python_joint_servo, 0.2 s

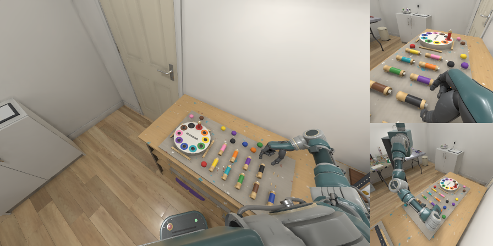R joints 0 53 16 51 93 -103 -74, 304 -504 67, -36 37 -85, 71 70 0, 29, tips 15 16 124, 15 77 125, 6 43 74, -10 40 66, -21 39 59. Torso joints 860. Base. Camera 126 -21 716, 62 -11 -78, -19 -98 0
arm.servo_j([0.003, 0.933, 0.283, 0.898, 1.616, -1.790, -1.284])
arm.gripper.move(0.029)
arm.move_thumb(0.015, 0.016, 0.124)
arm.move_index(0.015, 0.077, 0.125)
arm.move_middle(0.006, 0.043, 0.074)
arm.move_ring(-0.010, 0.040, 0.066)
arm.move_little(-0.021, 0.039, 0.059)
torso.move(0.860)
base.move(0.000, 0.000, 0.000)

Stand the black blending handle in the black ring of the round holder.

arm.servo_j([0.011, 0.934, 0.275, 0.892, 1.611, -1.790, -1.279])
arm.move_thumb(0.015, 0.017, 0.124)
arm.move_ring(-0.010, 0.040, 0.065)
arm.move_little(-0.021, 0.039, 0.060)
